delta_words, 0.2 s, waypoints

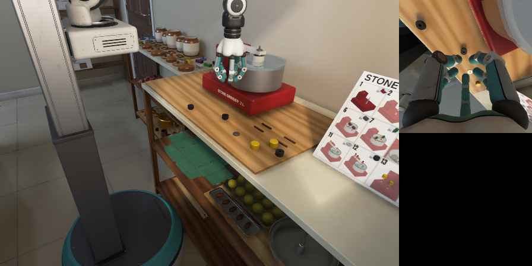R 114 328 935, -1 100 1, 59 1 -81, 33, tips 0 -25 147, 24 -8 147, 15 20 146, -14 20 146, -23 -7 147. Base. Camera 1347, 0 53 85, 100 0 0

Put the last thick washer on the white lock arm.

R right 7 down 26 near 48 tipnear 1 cw 5 close 1t500500500i500500500m500500500r500500500l500500500 B500500500
